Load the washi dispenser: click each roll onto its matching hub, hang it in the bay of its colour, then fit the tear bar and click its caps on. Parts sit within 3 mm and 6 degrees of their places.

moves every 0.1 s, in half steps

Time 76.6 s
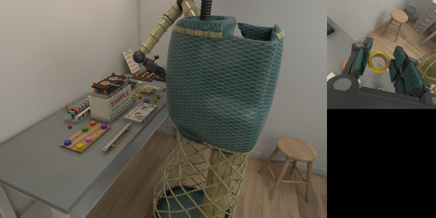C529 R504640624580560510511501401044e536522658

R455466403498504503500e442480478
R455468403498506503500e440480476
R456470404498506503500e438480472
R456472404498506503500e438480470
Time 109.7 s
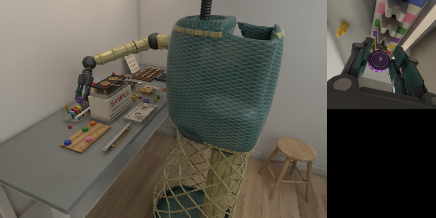C529 R371659561482585450594500466044e486584645

R500510500e503514500
R500522500
R500526500
R500524500
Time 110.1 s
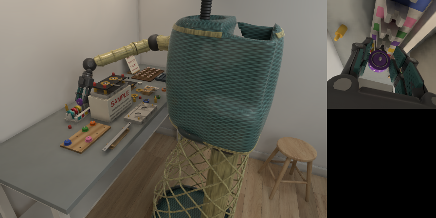C529 R371663562482585450594500466044e486587644

R501530498
R501534498
R500530500500502500500
R500524500e500516497
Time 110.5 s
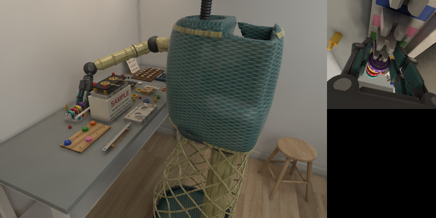C529 R371669562482585450594500466044e486589643

R498512499
hold
hold
hold
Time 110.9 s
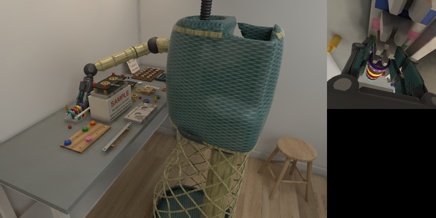C529 R371671562482585450594500466044e486591643

R501502498500500500510
hold
hold
hold
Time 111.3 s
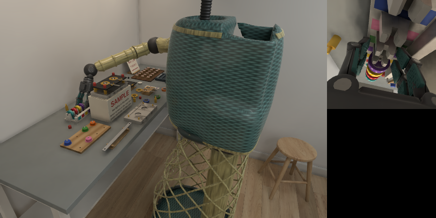C529 R371671561482585450594500466054e486591643

R500492500
R500484500
R500472500
R501462498
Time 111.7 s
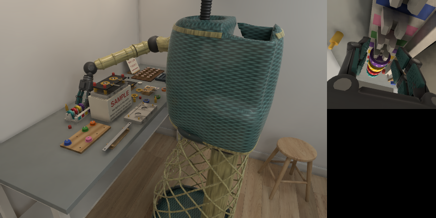C529 R371667562482585450594500466054e486589644

R504448508504498498508e504470508
R512438524510498497500e514464515
R523440544512498497500
R533452566518496493500
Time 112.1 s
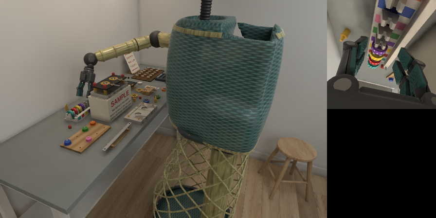C529 R375655569484588456594500467062e489581647

R541464579521494491500e530448524
R544472589523494492500e538454525
R549478593526494492500e538456525
R552480595526496492500e538458523
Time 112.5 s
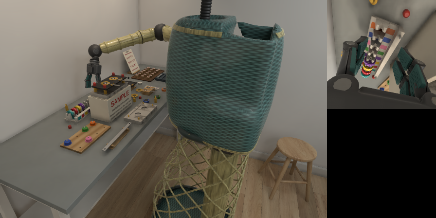C529 R385649588491596472596501471062e497570652

R557488591527496490500e541468522
R558484590528494493500e542458521
R567492581529494491500e545464520
R575492574529496491500e547468520
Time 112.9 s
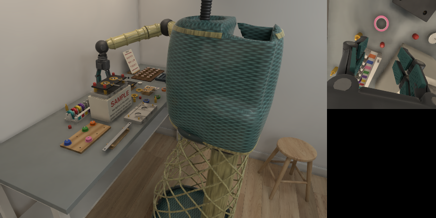C529 R399646607497600492597501474062e508562658

R583492563530496492500e550470519
R592496550531496491500e553474519
R597498536533496489500e550476517
R603500525534496490500e545478513
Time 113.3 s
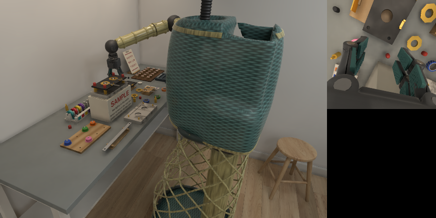C529 R419645617503599515597500477062e520556662

R607504513534498490500e545480513
R608506505534498490500e537484510
R607510499536498492500e525492506
R606512493536498492500e515496503
